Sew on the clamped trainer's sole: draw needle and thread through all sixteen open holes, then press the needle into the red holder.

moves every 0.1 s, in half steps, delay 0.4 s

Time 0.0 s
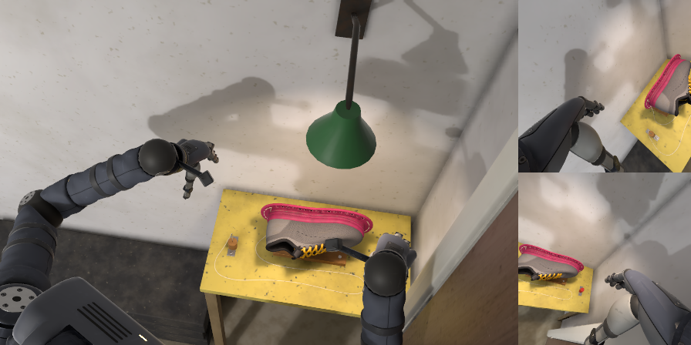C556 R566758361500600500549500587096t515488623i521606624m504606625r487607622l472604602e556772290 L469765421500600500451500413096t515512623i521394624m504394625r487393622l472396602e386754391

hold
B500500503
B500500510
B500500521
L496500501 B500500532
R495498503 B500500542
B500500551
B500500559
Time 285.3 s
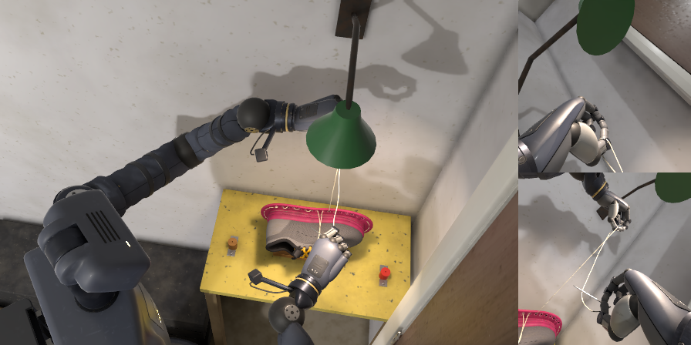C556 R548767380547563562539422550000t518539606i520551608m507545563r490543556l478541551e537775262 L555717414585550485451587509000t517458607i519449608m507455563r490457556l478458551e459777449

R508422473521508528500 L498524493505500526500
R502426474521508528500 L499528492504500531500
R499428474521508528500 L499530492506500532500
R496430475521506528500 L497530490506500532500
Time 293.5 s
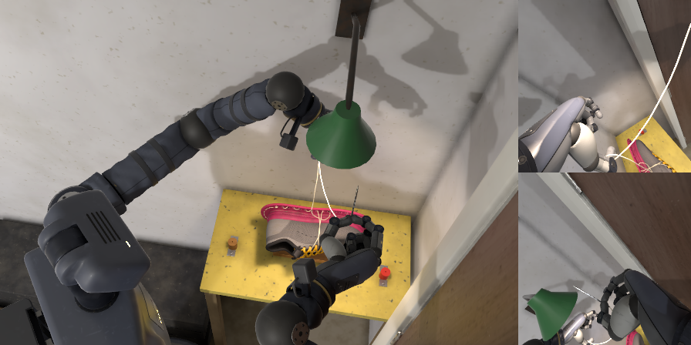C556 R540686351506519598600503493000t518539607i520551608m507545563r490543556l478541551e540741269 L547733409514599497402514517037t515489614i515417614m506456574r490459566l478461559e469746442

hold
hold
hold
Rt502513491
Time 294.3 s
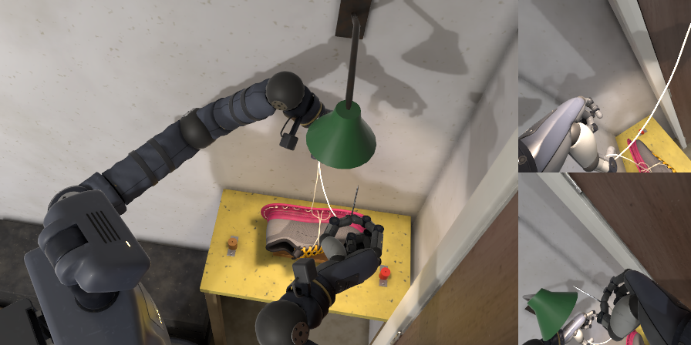C556 R540686351506519598600503493000t518539607i520551608m507545563r490543556l478541551e540741269 L547733409514599497402514517037t515489614i515417614m506456574r490459566l478461559e469746442

Lt495499504
Lt493505503
Lt492510502
Lt493513501
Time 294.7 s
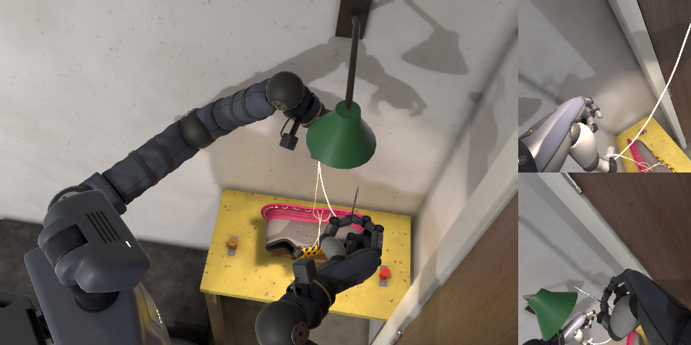C556 R540686351506519598600503493000t518539607i520551608m507545563r490543556l478541551e540741269 L547733409514599497402514517037t515489614i515417614m506456574r490459566l478461559e469746442

Lt494511500
Lt495510500
Lt496509500
Lt498507500
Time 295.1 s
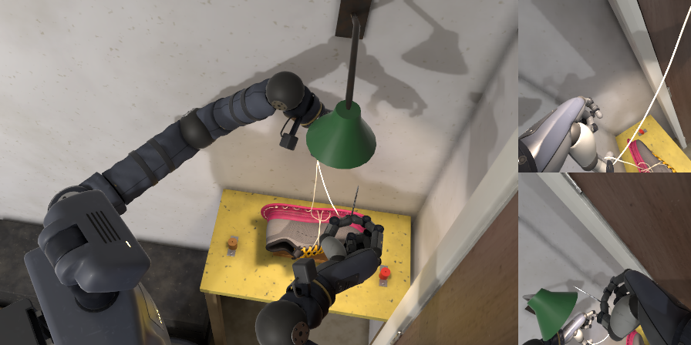C556 R540686351506519598600503493000t518539607i520551608m507545563r490543556l478541551e540741269 L547733409514599497402514517046t507498617i515417614m506456574r490459566l478461559e469746442

Lt498506500
Lt498505500
Lt498504500
Lt497504499
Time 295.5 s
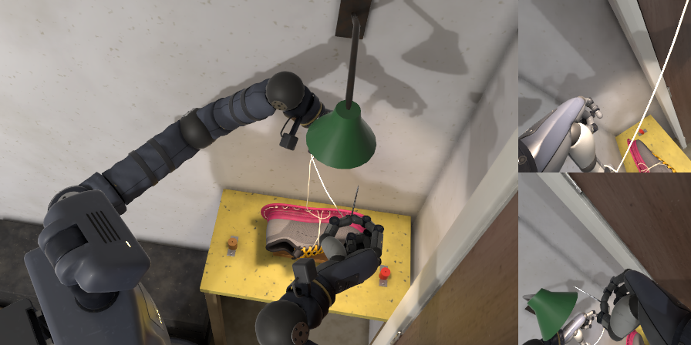C556 R540686351506519598600503493000t518539607i520551608m507545563r490543556l478541551e540741269 L547733409514599497402514517058t501509618i515417614m506456574r490459566l478461559e469746442

Lt496503499
Lt495503499
Lt495502499
Lt497502498
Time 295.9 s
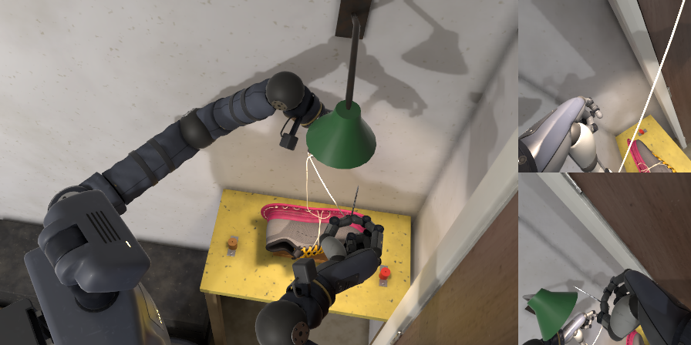C556 R540686351506519598600503493000t518539607i520551608m507545563r490543556l478541551e540741269 L547733409514599497402514517064t498516617i515417614m506456574r490459566l478461559e469746442

Lt498504498
hold
Lt499503499
Lt499504497
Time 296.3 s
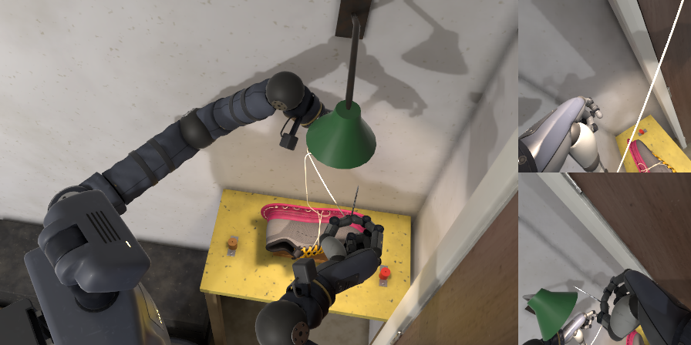C556 R540686351506519598600503493000t518539607i520551608m507545563r490543556l478541551e540741269 L547733409514599497402514517067t492519616i515417614m506456574r490459566l478461559e469746442

Lt500505497
hold
hold
hold
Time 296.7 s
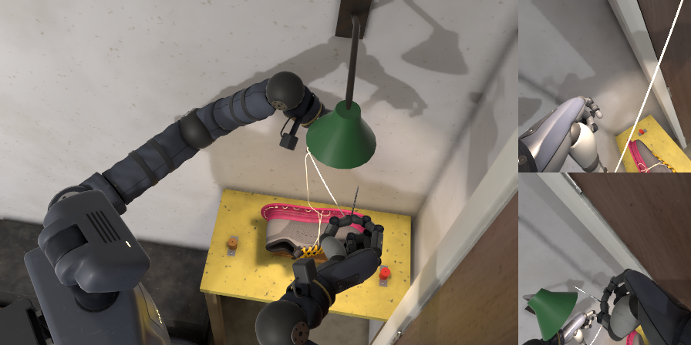C556 R540686351506519598600503493000t518539607i520551608m507545563r490543556l478541551e540741269 L547733409514599497402514517068t491520615i515417614m506456574r490459566l478461559e469746442

hold
hold
hold
hold
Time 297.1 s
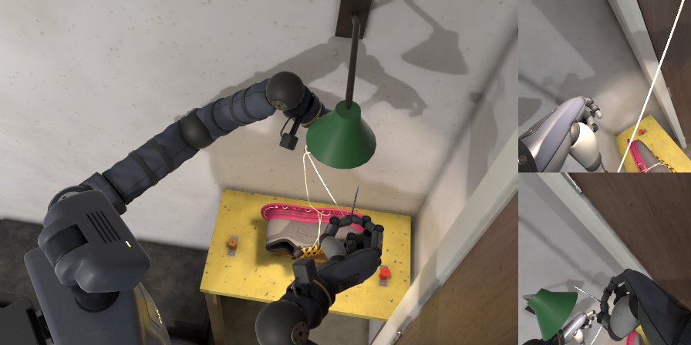C556 R540686351506519598600503493000t518539607i520551608m507545563r490543556l478541551e540741269 L547733409514599497402514517073t492525612i515417614m506456574r490459566l478461559e469746442

hold
hold
hold
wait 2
L503496490494500498500
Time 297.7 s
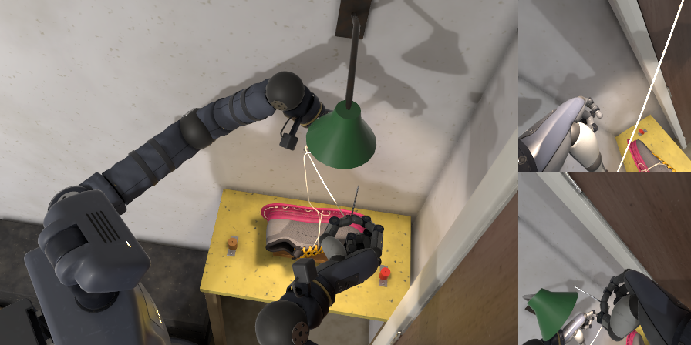C556 R540686351506519598600503493000t518539607i520551608m507545563r490543556l478541551e540741269 L547733409514599497402514517073t492525612i515417614m506456574r490459566l478461559e469746442

L505494476488500496500
L508494469485500494500
L508494469483498492500
L507494470483498492500
L505494476486500495500
L502496487492500497500
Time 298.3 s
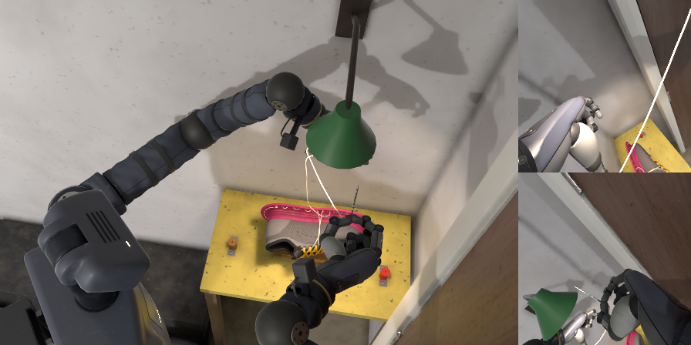C556 R540686351506519598600503493000t518539607i520551608m507545563r490543556l478541551e540741269 L548732406516598491403517516073t492525612i515417614m506456574r490459566l478461559e470748441

hold
hold
L500500500
hold
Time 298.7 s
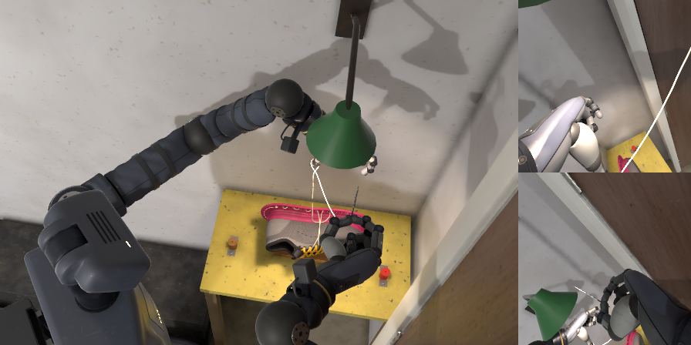C556 R540686351506519598600503493000t518539607i520551608m507545563r490543556l478541551e540741269 L550731400520596481404523513073t492525612i515417614m506456574r490459566l478461559e471750440

hold
hold
hold
hold
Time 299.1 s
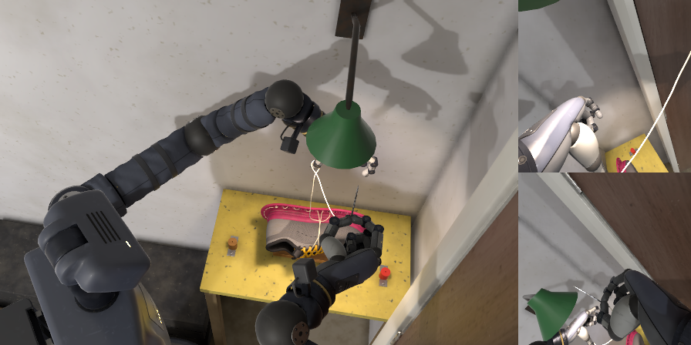C556 R540686351506519598600503493000t518539607i520551608m507545563r490543556l478541551e540741269 L550731400521596480404523513073t492525612i515417614m506456574r490459566l478461559e471750440

hold
hold
hold
hold
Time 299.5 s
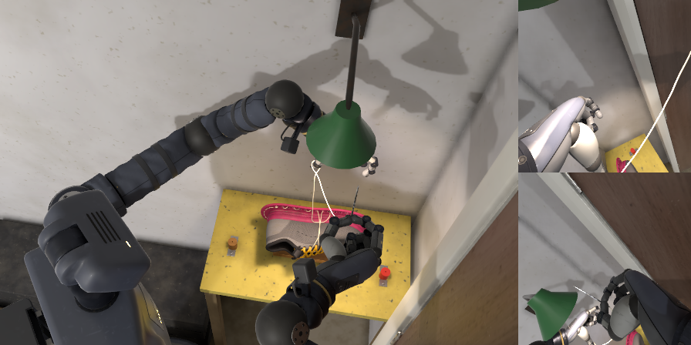C556 R540686351506519598600503493000t518539607i520551608m507545563r490543556l478541551e540741269 L550731400520596480404523513073t492525612i515417614m506456574r490459566l478461559e471750440

hold
hold
hold
hold
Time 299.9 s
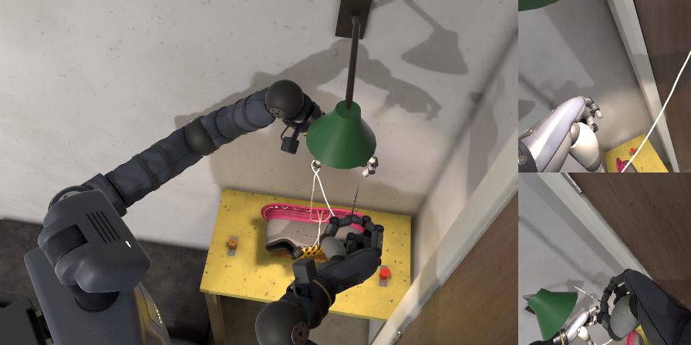C556 R540686351506519598600503493000t518539607i520551608m507545563r490543556l478541551e540741269 L550731400520596480404523513073t492525612i515417614m506456574r490459566l478461559e471750440

hold
L500498500498500499500
L499496502494498498500
L498494506489498494500e490508513
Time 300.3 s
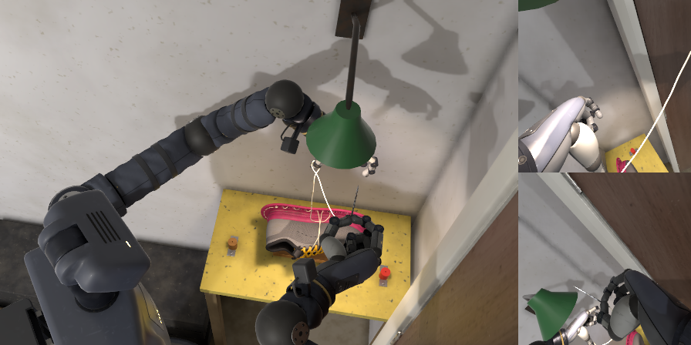C556 R540686351506519598600503493000t518539607i520551608m507545563r490543556l478541551e540741269 L550731400520596480404523513073t492525612i515417614m506456574r490459566l478461559e471750440

L497492510482496491500
L496488512476494489500
L495486514471494486500
L498486513469494484500
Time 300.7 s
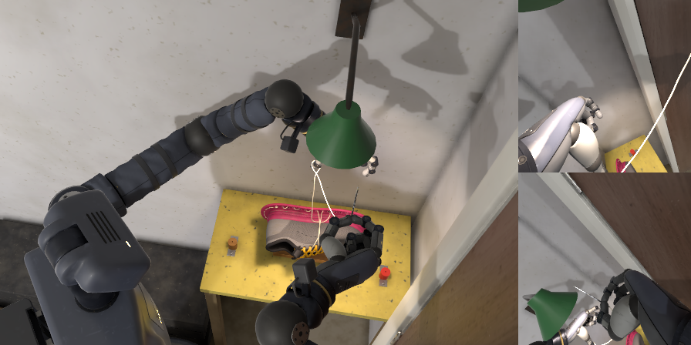C556 R540686351506519598600503493000t518539607i520551608m507545563r490543556l478541551e540742269 L550730400522595478404525512073t492525612i515417614m506456574r490459566l478461559e470751441

L498486513470492487500
L498486513470492487500
L498486513468494486500
L498486513469494484500
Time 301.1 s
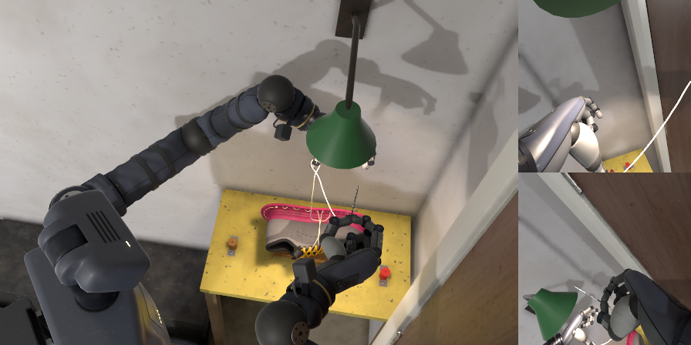C556 R540686351506519598600503493000t518539607i520551608m507545563r490543556l478541551e540741269 L549727402532587462406535502073t492525612i515417614m506456574r490459566l478461559e467759444

L496486512471492486500
L496488512470492487500
L497488510471494488500
L498488509476494489500
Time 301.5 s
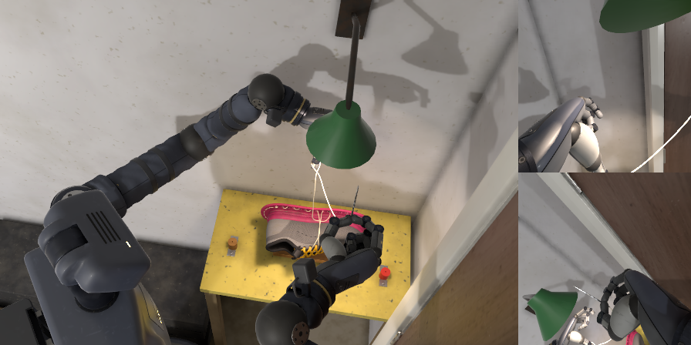C556 R540686351506519598600503493000t518539607i520551608m507545563r490543556l478541551e540741269 L549723404542572445411543488073t492525612i515417614m506456574r490459566l478461559e465768446

L498492506482496491500
L499496504488498493500
L499498502492498497500
L500498500
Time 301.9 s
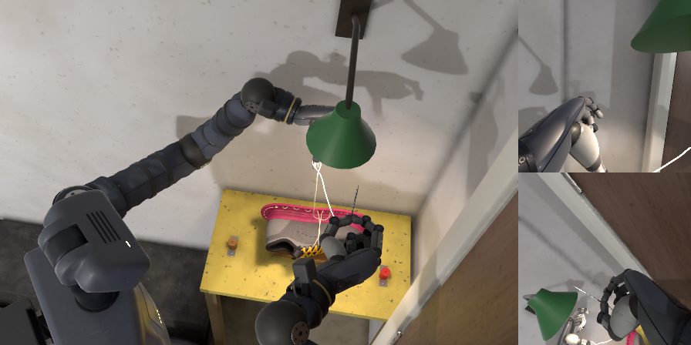C556 R540686351506519598600503493000t518539607i520551608m507545563r490543556l478541551e540741269 L549720406552554434416548473073t492525612i515417614m506456574r490459566l478461559e463776445

hold
hold
hold
hold
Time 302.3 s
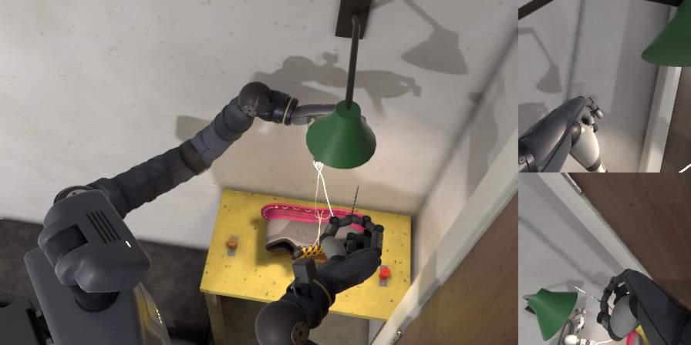C556 R540686351506519598600503493000t518539607i520551608m507545563r490543556l478541551e540741269 L549719407555546431419548467073t492525612i515417614m506456574r490459566l478461559e463779444

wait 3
L499490502505500496500
L498478503511498496500
L495474504512496494500
L495474504512496494500
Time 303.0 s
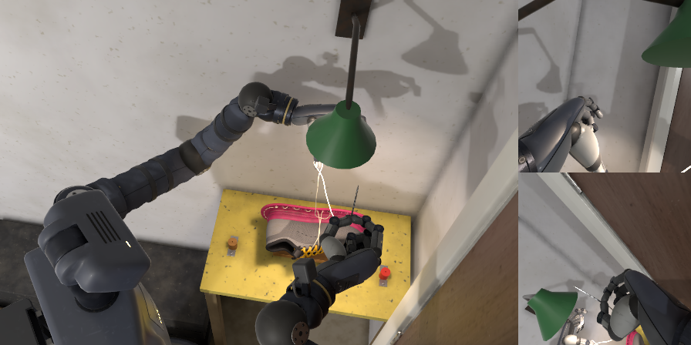C556 R540686351506519598600503493000t518539607i520551608m507545563r490543556l478541551e540741269 L549719407555546431419548467073t492525612i515417614m506456574r490459566l478461559e463778444

L496474505512498494500
L496472505514498495500
L496474505514496495500
L496474505512496494500
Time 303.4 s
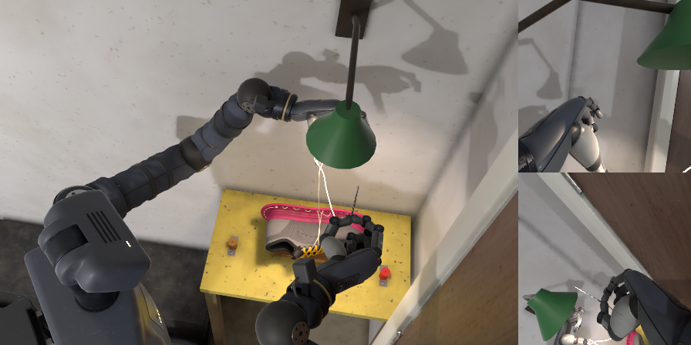C556 R540686351506519598600503493000t518539607i520551608m507545563r490543556l478541551e540742269 L549715407558549435421554470073t492525612i515417614m506456574r490459566l478461559e464774445

L496476505510498493500
L496476505509498494500
Rt503513490i501490494 L499486502507498498500
hold
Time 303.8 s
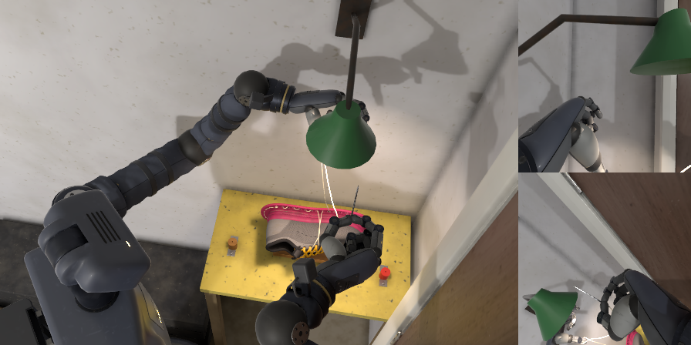C556 R540686351506519598600503493000t518539607i520551608m507545563r490543556l478541551e540742269 L548709409562553442424559474073t492525612i515417614m506456574r490459566l478461559e464769446

hold
hold
hold
hold
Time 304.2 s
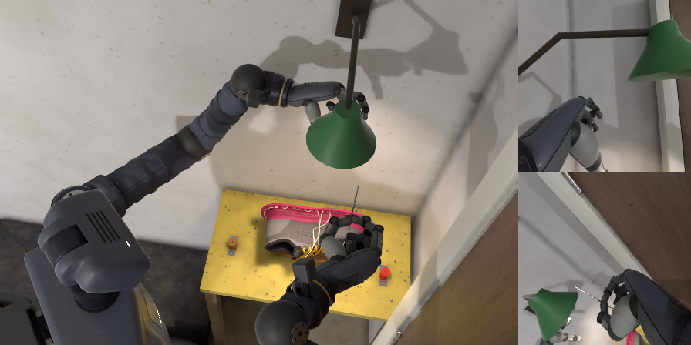C556 R540686351506519598600503493000t518539607i520551608m507545563r490543556l478541551e540742269 L548705410564554446426563476073t492525612i515417614m506456574r490459566l478461559e464766447

hold
hold
hold
hold
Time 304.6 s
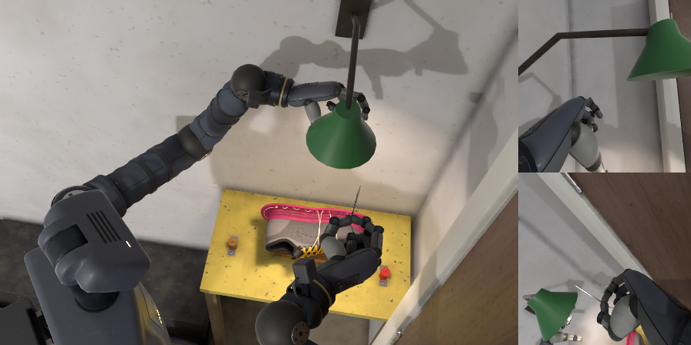C556 R540686351506519598600503493000t518539606i519551608m507545563r490543556l478541551e540741269 L548705410564554446426563476073t492525612i515417614m506456574r490459566l478461559e464766447

hold
hold
hold
hold
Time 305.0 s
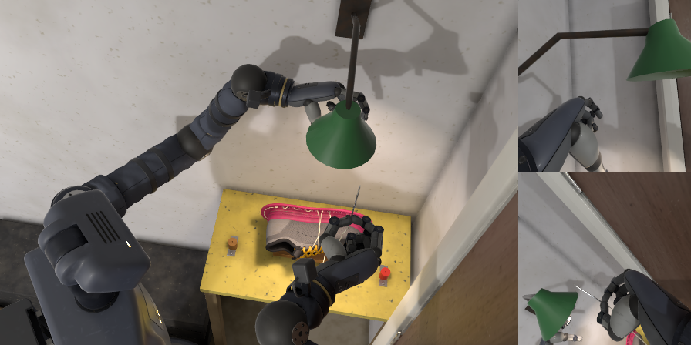C556 R540686351506519598600503493000t518539606i519551608m507545563r490543556l478541551e540741269 L548705410564554446426563476073t492525612i515417614m506456574r490459566l478461559e464766447

hold
hold
hold
hold
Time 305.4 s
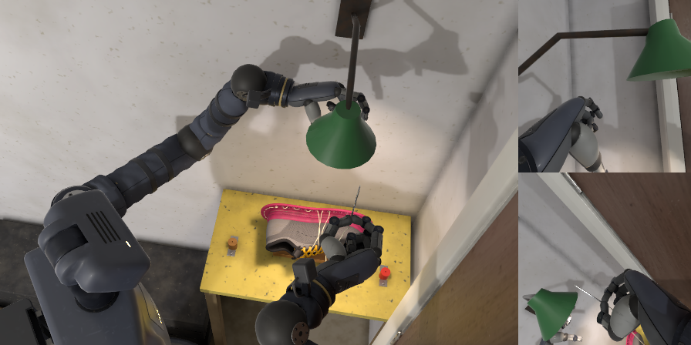C556 R540686351506519598600503493000t518539606i519551608m507545563r490543556l478541551e540741269 L548705410564554446426563476073t492525612i515417614m506456574r490459566l478461559e464766447

hold
hold
hold
hold
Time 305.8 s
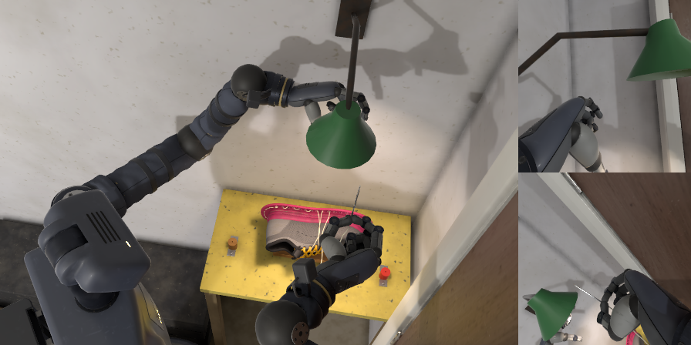C556 R540686351506519598600503493000t518539606i519551608m507545563r490543556l478541551e540741269 L548705410564554446426563476073t492525612i515417614m506456574r490459566l478461559e464766447

hold
hold
hold
hold
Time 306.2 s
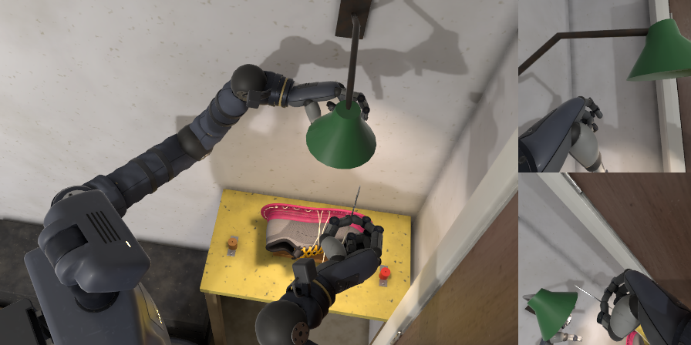C556 R540686351506519598600503493000t518539606i519551608m507545563r490543556l478541551e540741269 L548705410564554446426563476073t492525612i515417614m506456574r490459566l478461559e464766447

hold
hold
hold
hold
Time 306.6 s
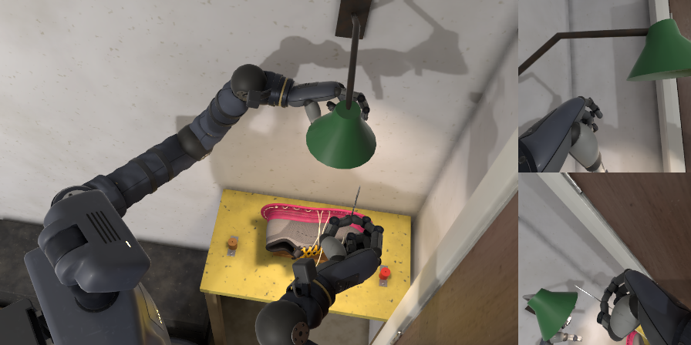C556 R540686351506519598600503493000t518539606i519551608m507545563r490543556l478541551e540741269 L548705410564554446426563476073t492525612i515417614m506456574r490459566l478461559e464766447

hold
hold
hold
hold
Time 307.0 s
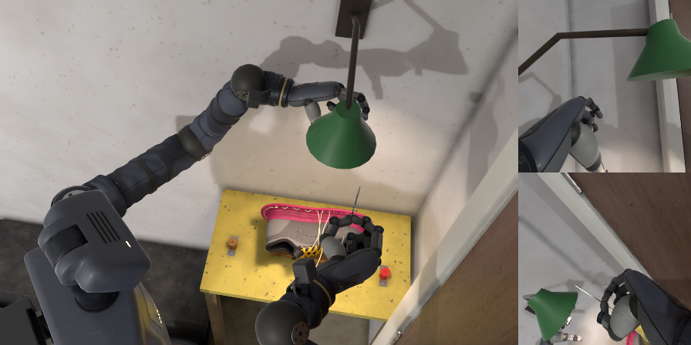C556 R540686351506519598600503493000t518539606i519551608m507545563r490543556l478541551e540741269 L548705410564554446426563476073t492525612i515417614m506456574r490459566l478461559e464766447

hold
hold
hold
hold
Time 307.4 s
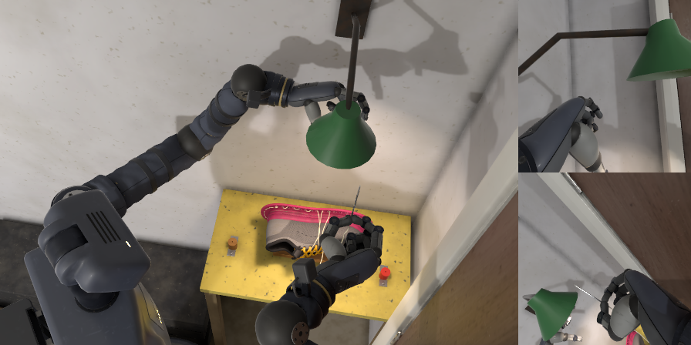C556 R540686351506519598600503493000t518539606i519551608m507545563r490543556l478541551e540741269 L548705410564554446426563476073t492525612i515417614m506456574r490459566l478461559e464766447

hold
hold
hold
hold
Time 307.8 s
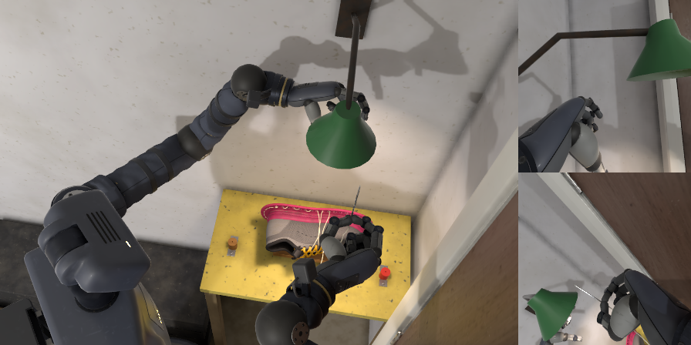C556 R540686351506519598600503493000t518539606i519551608m507545563r490543556l478541551e540741269 L548705410564554446426563476073t492525612i515417614m506456574r490459566l478461559e464766447

hold
hold
L500516507503500500500t523483512i501506494
L500534517506500502500t523476512i502512494
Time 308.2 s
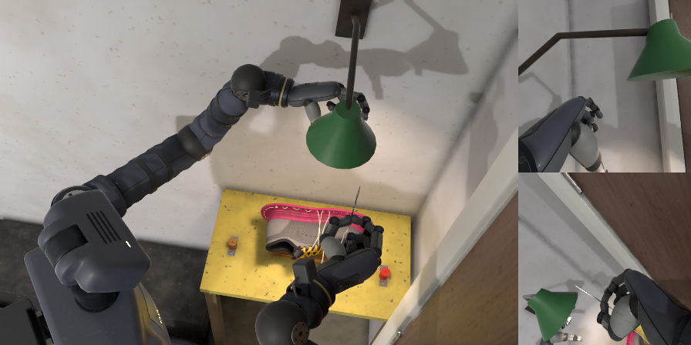C556 R540686351506519598600503493000t518539606i519551608m507545563r490543556l478541551e540741269 L548705410564554446426563476073t492525612i515417614m506456574r490459566l478461559e464766447

L501554528510502503500i502511495
L501570536513502502500i501509498
L502580541515500504500t502492498i502511499
L500582543515500504500t501490492i501505500
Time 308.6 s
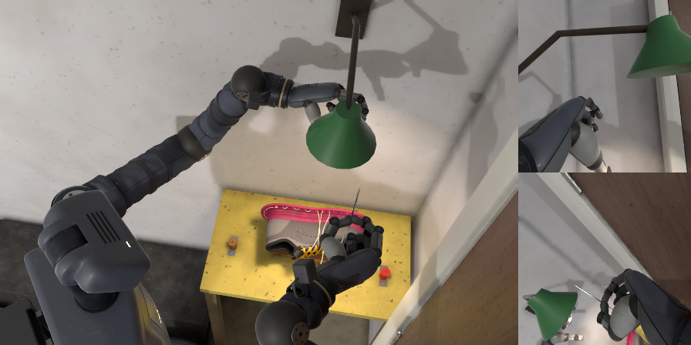C556 R540686351506519598600503493000t518539606i519551608m507545563r490543556l478541551e540742269 L548709411564556447426563478056t509511623i516424609m506456574r490459566l478461559e463768448

L503584540515502504500t500488487i500505500
L502584537516502505500t501486484i500503500
L504586535516500505500t501489489
L504588531516500505500t501490494
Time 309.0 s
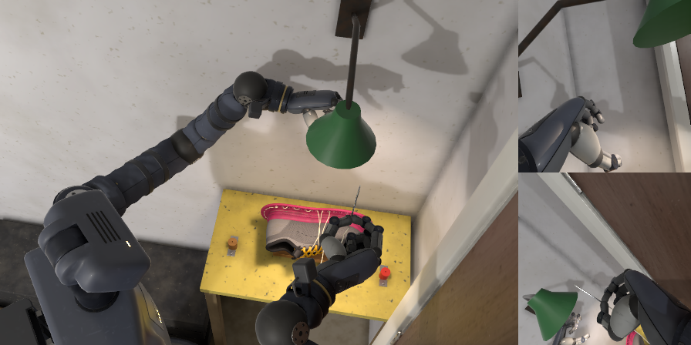C556 R540686351506519598600503493000t518539606i519551608m507545563r490543556l478541551e540741269 L548726420562563453424564485034t516495622i518436608m506456574r490459566l478461559e456778451

L507590528516502505500t501491498
L508590523515502504500t501490500
L510592520515500504500t500497500i500502499
L512592514516500505500t500498499i501505498m500500498r500500498l501500499
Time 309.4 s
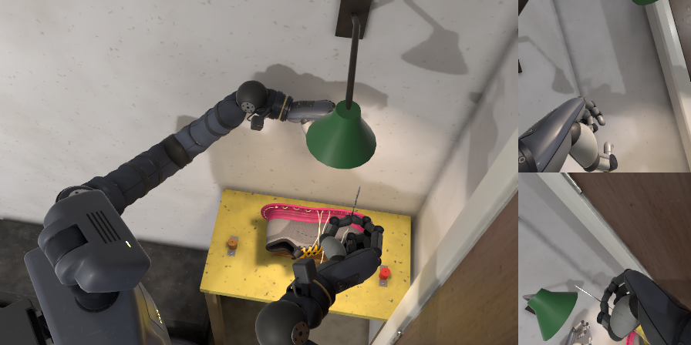C556 R540686351506519598600503493000t518539606i519551608m507545563r490543556l478541551e540741269 L549747429559571461422562494016t517478607i518438608m506456574r490459566l478461559e449786453

Ri502491495 L513592510518500503500t500497500i500500501m500500501r500501500l501500501
L512594507518500503500i500498501m500500501r500500501
L512594504516500505500t500497500i499498501r500500501l500500501
L513592502516500505500t500497498i500503498m500500499r500500499l500500499
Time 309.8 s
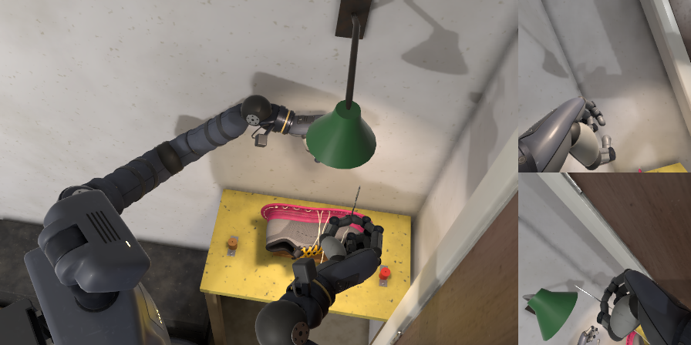C556 R540686351506519598600503493000t518539606i519551608m507545563r490543556l478541551e540741269 L551765433557576469420560501009t517472606i518440607m506456574r490459565l479461559e443794452

L513588502515502504500t501499500i499500500m500500499r499500500l500500499
L512580501513502502500i500499500m500500501r500500501l500499500
L509562502510500503500t500500501m500500501r500500501l500500501
L507542500508500503500
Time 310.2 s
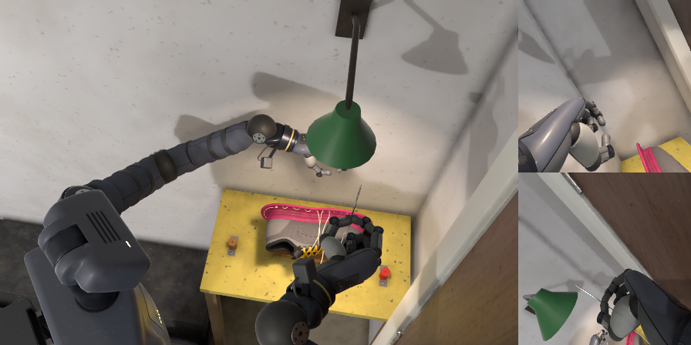C556 R540686351506519598600503493000t518539606i519551608m507545563r490543556l478541551e540741269 L554786434555581478419557509005t517468606i518440608m506456574r490460566l479461560e439800450

L503518500
hold
hold
L500500500
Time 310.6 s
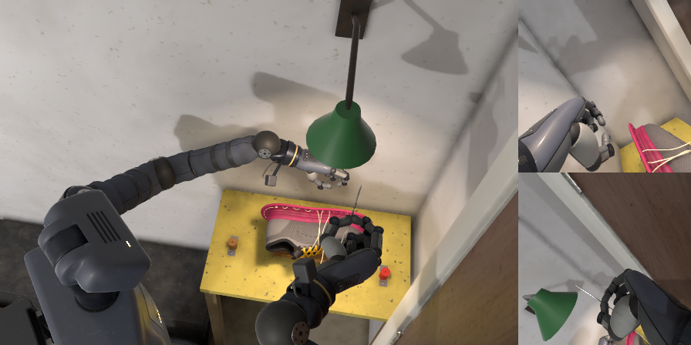C556 R540686351506519598600503493000t518539606i519551608m507545563r490543556l478541551e540741269 L556800435553584485417555514005t518467606i518439608m506457575r490460566l479461560e438804448

R498498499 L500502500
R499484492506500499500 L502516497
R497468480508500499500 L505532494
R494454471512500497500 L507544490
R494444465517500498500 L507548490
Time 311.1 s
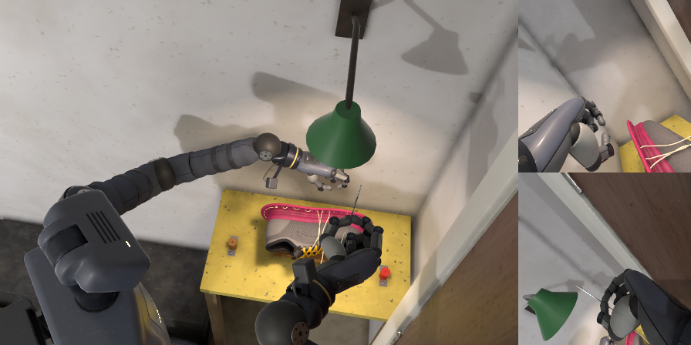C556 R540686351506519598600503493000t518539606i519551608m507545563r490543556l478541551e540741269 L556801435553584485417554514005t517467606i518439608m506457575r490460566l479461560e438804448

R493440462520500497500 L506546492
R492438464518500496500 L505538494
R494438465518502496500 L504530495
R494440465518500496500 L502522497
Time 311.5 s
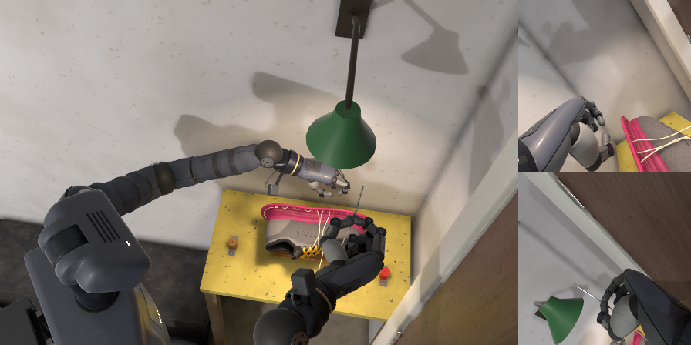C556 R539676345506510599600502493000t518539606i519551608m507545563r490543556l478541551e540739268 L557809433552584485417554514005t517467606i518439608m506457575r490460566l479461560e437807445

R492442467517500498500 L501512498
R494446468517500498500 L501504498
R496458475514500498500
R496468482510500497500e495488494
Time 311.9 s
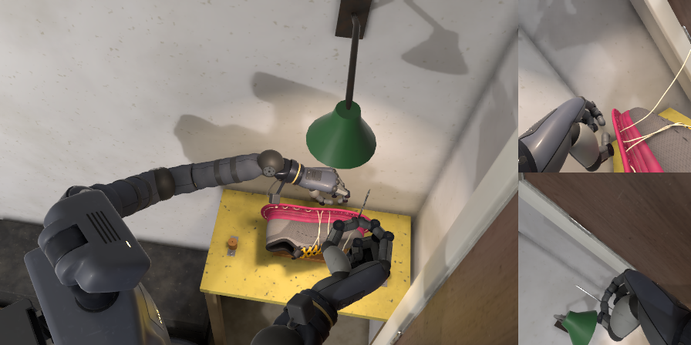C556 R537662338507496600600500493000t518539606i519551608m507545563r490543556l478541551e539735267 L558816432552584485417554514005t517467606i518439608m506457575r490460566l479461560e437810443

R496474485508500499500
R496476485508500499500
R496476485508500499500
R498474486506500499500
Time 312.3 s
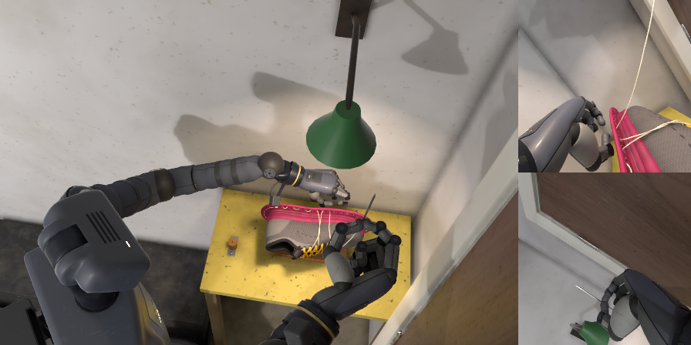C556 R536652332506487599600499494000t518539606i519551608m507545563r490543556l478541551e538732267 L558817432553584485417554514005t517467606i518439608m506457575r490460566l479461560e437810443

R498474486506500499500
R496474485508500499500
R496476485508500499500
R496474485508502499500
